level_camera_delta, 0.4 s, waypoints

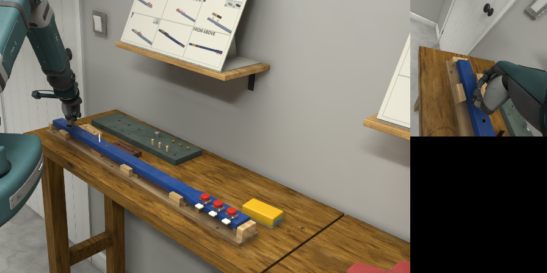R -405 623 1495, 1 100 5, 5 -5 100, 0, tips 18 36 106, 19 54 108, 7 45 63. Base. Camera 1547, 2 39 92, 100 -5 0

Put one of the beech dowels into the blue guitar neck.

R500503500500500500501t501503499i501496498m500500500 B500500500
